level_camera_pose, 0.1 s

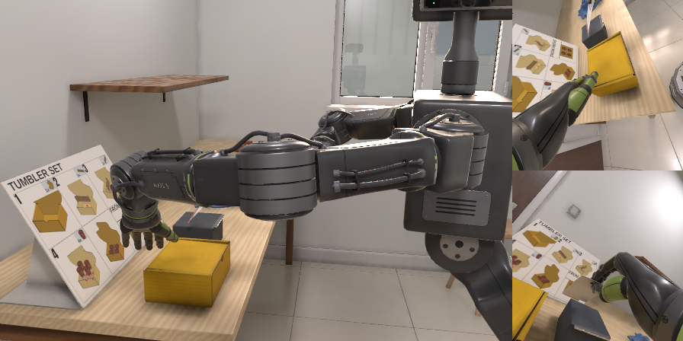R -92 332 1128, -82 56 12, -55 -82 13, 0, tips 15 42 123, 23 52 125, 7 55 124, -10 42 57, -22 42 51. L -190 391 802, 3 99 -13, 18 -13 -98, 30, tips 56 -104 74, 27 -144 97, 4 -153 102, -18 -145 98, -40 -123 85. Base. Camera 507, 0 24 97, 100 -1 0
R477583532418556512445418513000t500500500i500500500m500500500r500500500l500500500 L452598451503599487518487402030t500500500i500500500m500500500r500500500l500500500 B500500500

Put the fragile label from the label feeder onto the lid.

R474583519418557511445418516000t501510496i498493497m499497499 L452598450503599487518487402030l500501501
